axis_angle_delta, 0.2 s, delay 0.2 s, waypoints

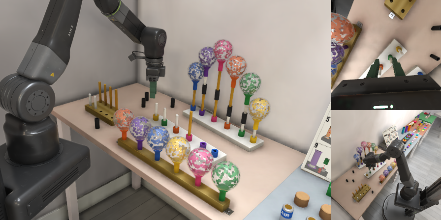R 534 -171 175, 0 -1 -100, 94 34 0, 35. Base. Camera -518 -669 661, 83 35 -43, 41 -91 4

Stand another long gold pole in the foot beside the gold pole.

position: 2.0 9.5 -0.4; rotation: 0.63 0.06 0.77 0.5; gripper: 3.8
base: 0.0 0.0 0.0
